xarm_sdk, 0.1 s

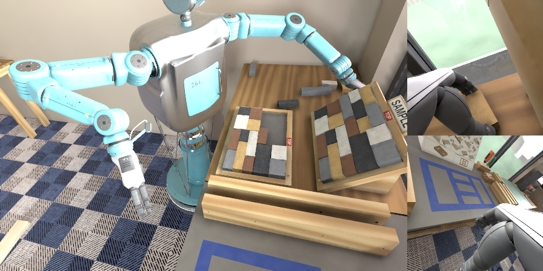R 380 -475 164, 0 0 -100, 91 -42 0, 96, tips 15 -12 123, 21 106 124, 4 106 125. L 633 507 15, 24 -26 -93, -74 -68 0, 67, tips 15 -5 125, 21 -88 125, 4 -88 125. Base. Camera 812 -577 715, -58 47 -67, 69 71 -10
right.set_servo_cartesian([380.0, -474.7, 163.8, 179.8, 0.2, 65.0])
right.set_gripper_position(850)
right.move_thumb(15.0, -12.0, 123.1)
right.move_index(21.2, 105.6, 124.3)
right.move_middle(4.0, 106.3, 125.3)
left.set_servo_cartesian([633.2, 507.4, 15.2, -180.0, -20.8, -47.4])
left.set_gripper_position(597)
left.move_thumb(15.4, -5.3, 124.5)
left.move_index(21.4, -87.6, 125.1)
left.move_middle(4.2, -88.0, 124.9)
base.move(0.0, 0.0, 0.0)

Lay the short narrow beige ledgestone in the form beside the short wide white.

right.set_servo_cartesian([380.2, -474.6, 163.7, 179.8, 0.2, 65.0])
left.set_servo_cartesian([633.2, 507.4, 28.2, -179.9, -20.8, -47.4])
left.set_gripper_position(468)
left.move_thumb(17.3, -36.7, 120.5)
left.move_index(21.0, -66.6, 123.1)
left.move_middle(4.3, -77.2, 123.6)
base.move(-0.1, 0.0, 0.0)
